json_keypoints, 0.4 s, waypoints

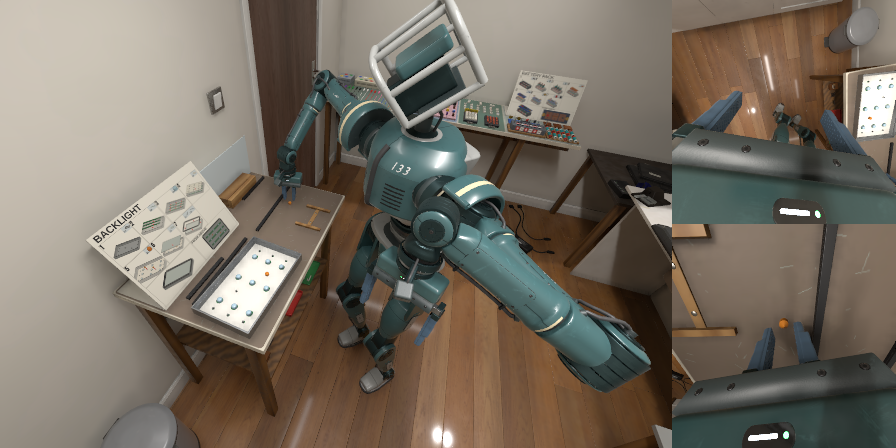R 230 -477 40, 0 -1 -100, 84 -54 0, 28. L 303 330 386, 22 10 -97, 38 -92 0, 110. Base. Camera 543 530 884, -35 -63 -69, -90 44 5
{"right": {"points": [230.6, -476.5, 160.1, 210.1, -464.3, 40.1, 250.2, -490.2, 40.1]}, "left": {"points": [276.1, 318.6, 502.2, 327.7, 270.3, 385.5, 277.7, 390.3, 386.1]}, "base": [0.0, 0.0, 0.000]}

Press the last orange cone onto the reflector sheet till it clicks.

{"right": {"points": [230.2, -477.2, 158.1, 210.1, -464.3, 38.1, 250.2, -490.3, 38.1]}, "left": {"points": [276.6, 319.6, 501.5, 327.8, 271.0, 384.7, 277.8, 391.1, 385.3]}, "base": [-0.2, 0.4, 0.000]}
